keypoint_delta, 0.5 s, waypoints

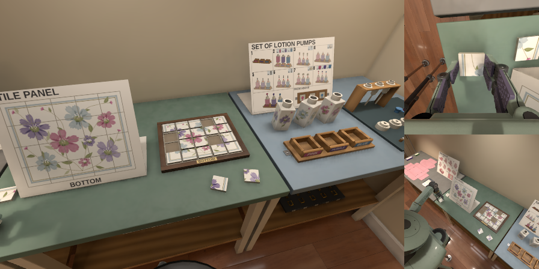R -536 468 177, 0 100 0, -15 0 99, 47. Base. Camera 512, 0 68 74, 100 0 0

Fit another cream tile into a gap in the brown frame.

R641453556462501510539501490 B500500500
